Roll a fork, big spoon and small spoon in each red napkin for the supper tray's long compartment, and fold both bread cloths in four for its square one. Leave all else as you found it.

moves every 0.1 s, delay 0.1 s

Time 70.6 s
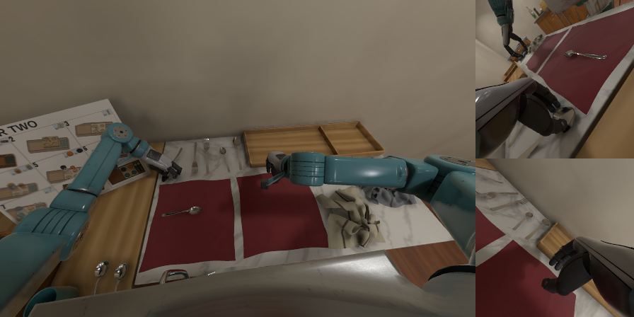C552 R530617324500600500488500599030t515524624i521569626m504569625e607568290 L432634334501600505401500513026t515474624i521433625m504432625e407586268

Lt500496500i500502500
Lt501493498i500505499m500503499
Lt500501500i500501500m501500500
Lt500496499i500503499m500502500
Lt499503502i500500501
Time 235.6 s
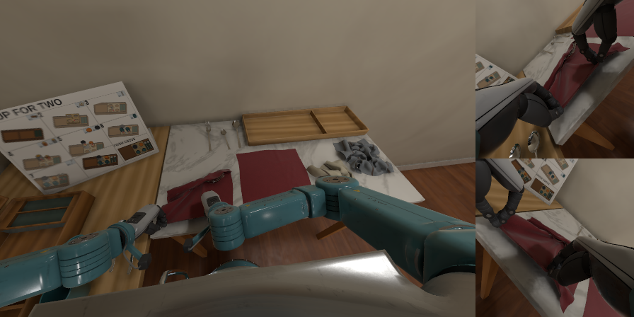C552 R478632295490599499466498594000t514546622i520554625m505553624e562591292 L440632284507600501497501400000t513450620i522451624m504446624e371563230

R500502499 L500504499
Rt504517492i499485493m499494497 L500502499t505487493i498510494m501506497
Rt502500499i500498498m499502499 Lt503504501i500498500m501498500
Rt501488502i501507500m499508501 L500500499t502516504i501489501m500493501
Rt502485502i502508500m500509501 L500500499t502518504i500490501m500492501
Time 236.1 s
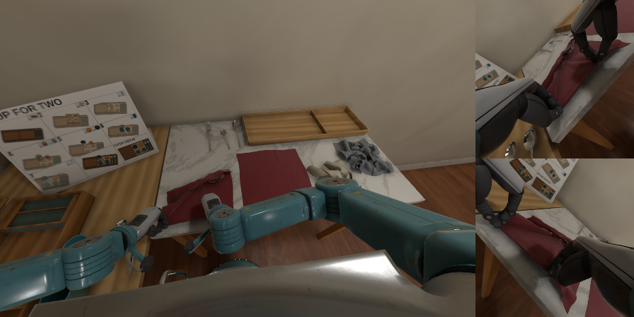C552 R478634294490599499466498594000t514545622i520555625m504554624e562591291 L440634284507600501497501400000t513451620i521448624m504446624e372564229

Rt501485502i501508500 Lt502519504i500492501m500493501
Rt500493501i500503500m500502500 Lt501507501m500497500
Rt500499501 Lt500501500i499499500
Rt500498500i500503501m500504500 L500499500t500502500i499496500m500497500
Rm500504500 L500496500
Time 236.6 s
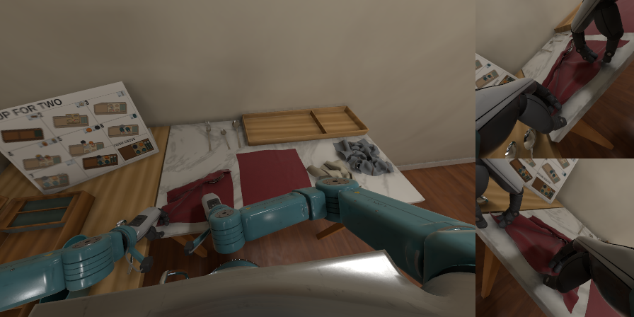C552 R478634294490599499466498594017t515530624i521562625m504562625e562591291 L440634283507600501497501400017t515470624i522438625m504437625e372564229

L500494501
Ri500501500
hold
hold
hold
R501497500 L500497501
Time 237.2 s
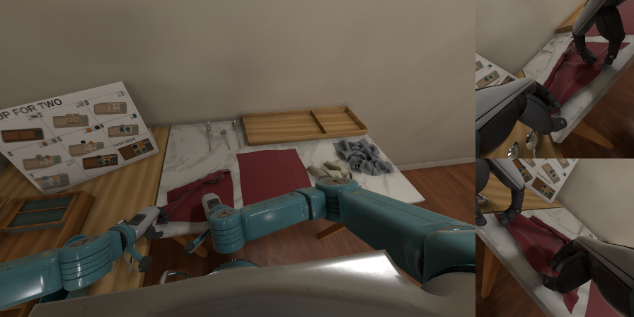C552 R478634294490599499466498594023t515528624i521566626m504566625e562591291 L440632284507600501497501400023t515472625i521435625m504434625e371564229

R501493502t500498500i500501500m500501500 L500495502t500501500i500498500m500499500
R501488507 L499495502
R501486510i500501500
R501490506 Lt500501500
hold
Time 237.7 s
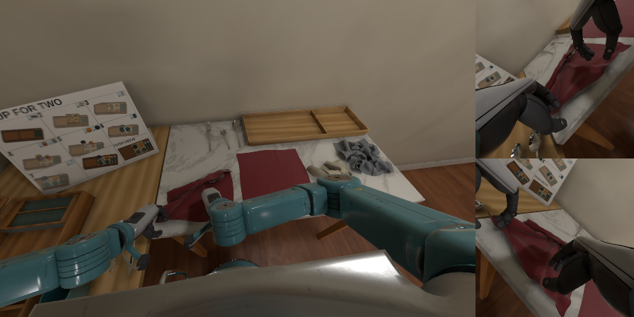C552 R478628297490599499466498594025t515526624i521567626m504567625e563590293 L440630284507600501497501400025t515473625i521433625m504433626e371563229

R500499500
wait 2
L500500500499500499500
L500499500497500499500
L499498501494501499500
L498497501491501499500
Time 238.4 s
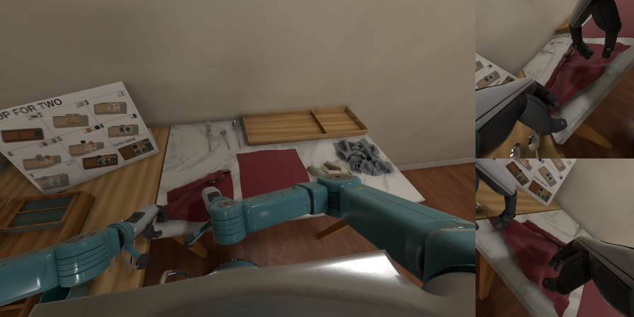C552 R478628297490599499466498594026t515526624i521567626m504567625e563589293 L440630284508600499497499400025t515473625i521433625m504433626e371562230

L496496500489501499500
L495494500487501499500t500501500i500499500m500499500
L495493499486501498500
L495492499487501498500t500502500m500498500
L494491499488501498500
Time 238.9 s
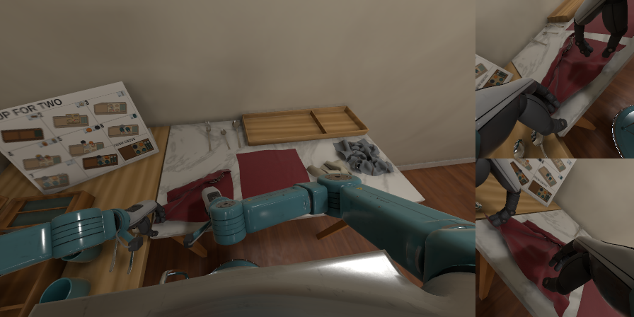C552 R478628297490599499466498594026t515526624i521567626m504567625e563589293 L438628283510597478494478403026t515474625i521432625m504433626e370559233

L495491499488501498500i500499500
L496491500489501499500
L497492500491501499500
L498494500494500499500
L499497500
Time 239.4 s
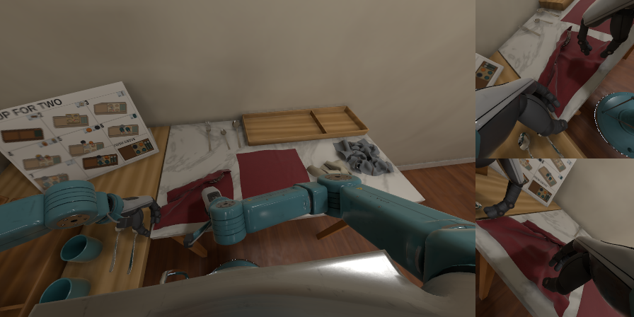C552 R478628297490599499466498594026t515526624i521567626m504567625e563589293 L436623282512590459492460409029t515475625i521431625m504431626e370556236

L499499501499500500500
hold
hold
hold
R501499503500501499500 L501499502t500501500m500499500
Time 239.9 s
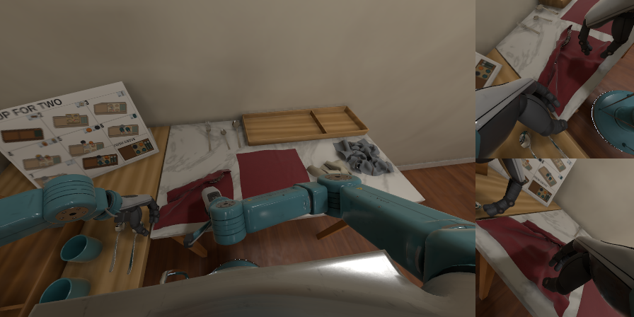C552 R478628297490599499466498594026t515526624i521567626m504567625e563589293 L435622282513589456492457410029t515475625i521431625m504431626e370555237

R501498507i500501500m500501500 L501499505502499501500i500499500
R502495513499502499500e501493507 L500499510504498502500e501500506
R504493519499503499500t500498500i500502500m500502500 L500498515506498503500t500501500
R506491524500504498500 L501497520507497503500
R506490527500504498500t500498500i500502500m500502500 L502497521508496503500t500501500i500499500m500499500
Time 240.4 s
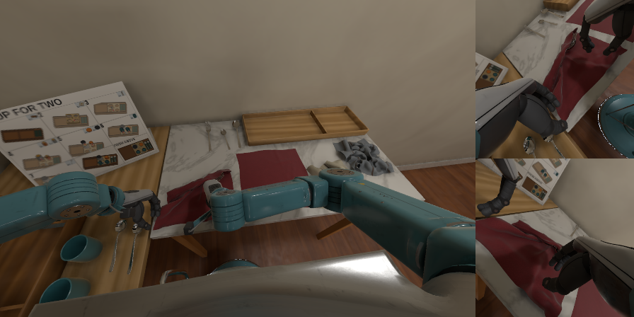C552 R480625305492600499470499596028t515525624i521568626m504569625e563586296 L435621289511593464496464407031t515476625i521430625m504430626e371556240

R506489528500504498500 L502497522509496504500
R506490528500504497500t500498500i500502500m500502500 L502498522509496504500t500501500
R506493528500504497500e501488509 L501499522509496503500
R505495529500504498500 L501499521509497503500t500501500i500499500m500499500
R505498529501504498500 L502500521509497503500
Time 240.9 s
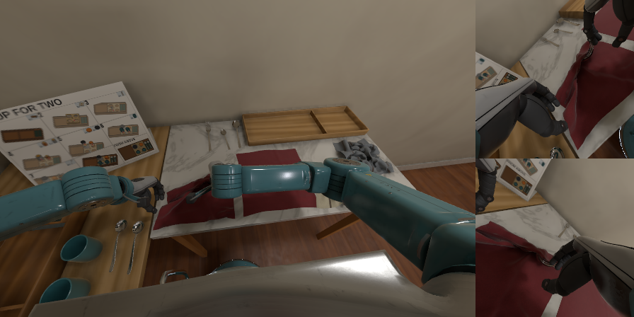C552 R483621318496600499477500597033t515523624i521571626m504571625e564582300 L436621300507597478504478403033t515477624i521429625m504429626e373560244

R505501529501504498500t500499500i500501500m500501500 L502502520509496503500t501501500
R505502530500504498500 L502502520509496503500
R505502530500504499500t500499500i500501500 L501502519508497503500t500501500m500499500
R505502527501503499500 L501502517508497503500t500501500
R504502523501503499500e499493505 L501502515507497502500
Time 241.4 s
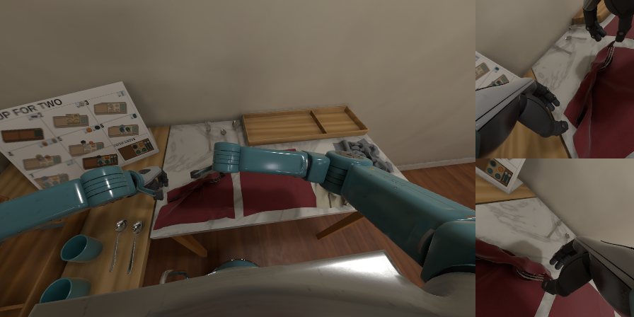C552 R486622334499600499484501599034t515522624i521572626m504572625e563579302 L436621311502600494511493401035t515478624i521428625m504428626e376564249

R503501516500502499500 L501501511505498502500
R501500510500501499500 L501501507503499501500
R501500504
hold
hold
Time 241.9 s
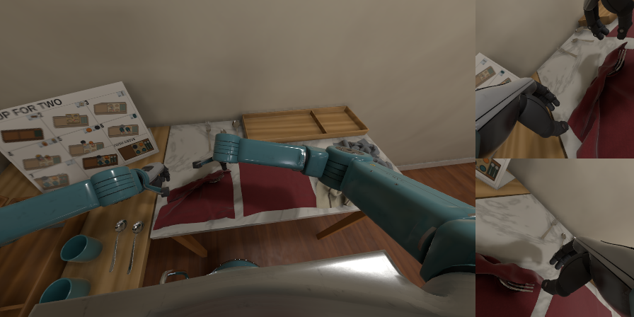C552 R487622340501600499486501599035t515522624i521572626m504572625e563576304 L437622316500600500514500401036t515478624i521428625m504428626e378567251

R500500500
hold
R500502500
R501503499
R503506498
R504509497
R504512497
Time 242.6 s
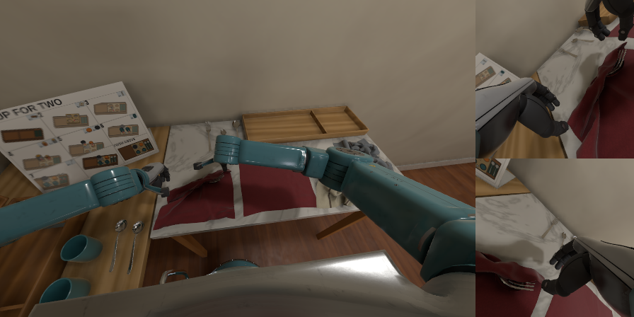C552 R487623340501600499486501599035t515522624i521572626m504572625e563577303 L437622315500600500514500401036t515478624i521428625m504428626e378567251

R504513497
R503513498
R502512499
R501509500
R501506499
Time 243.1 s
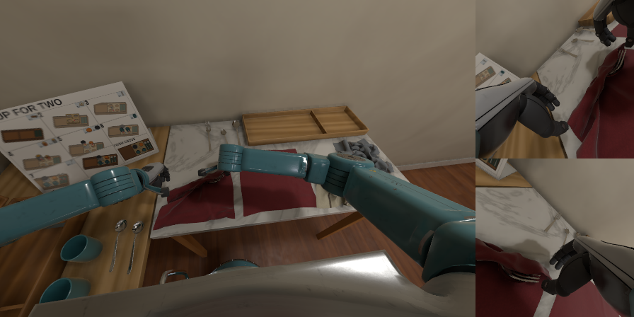C552 R489630339501600499486501599035t515522624i521572626m504572625e565580301 L437622315500600500514500401036t515478624i521428625m504428626e378567251

R501505499
R500506500
R500506500
R500504500
R500502500
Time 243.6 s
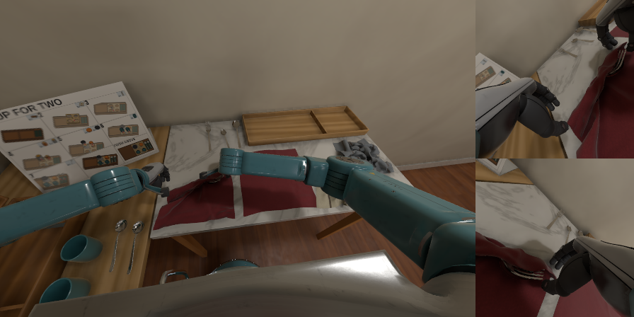C552 R489633338501600499486501599035t515522624i521572626m504572625e565581300 L437622315500600500514500401036t515478624i521428625m504428626e378567251

hold
hold
Rt501502500i500497500m500497500
Rt501505499i500495499m500498499
Rt500501500i500498500m500498500
Rt500505499i500496499m500498499
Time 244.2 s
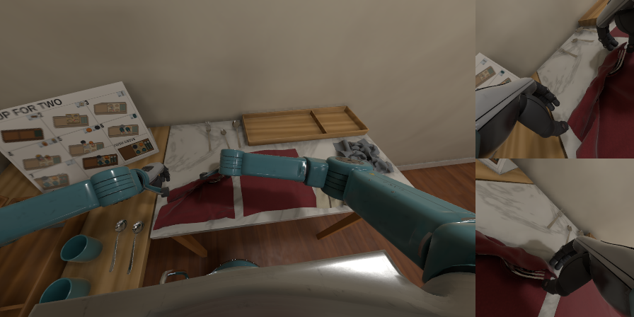C552 R489634338501600499486501599031t515524624i521569625m504570625e565581300 L437622315500600500514500401036t515478624i521428625m504428626e378567251

Rt501511498i499493498m500496499
Rt500502500i500498500m500497500
Rt500503500i500497500
Rt499496502i500503501m500500501
Rt500502500i500499500m500499500
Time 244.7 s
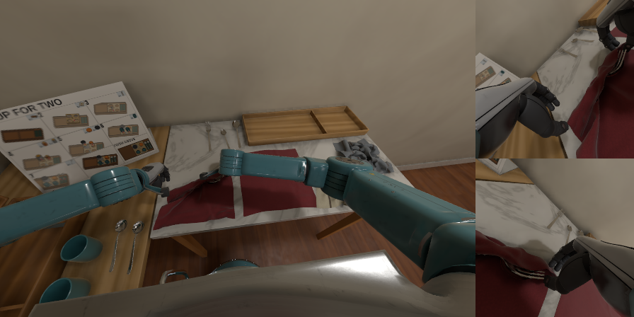C552 R489634338501600499486501599021t515530624i521564625m504567625e565581300 L437622315500600500514500401036t515478624i521428625m504428626e378567251

Rt501511498i500494499m500496499
Rt500499500i500500501m500499500
Rt500507498i500496499m500497499
Rt499496502i500501501m500499501
Rt500500501i500498500m500496500
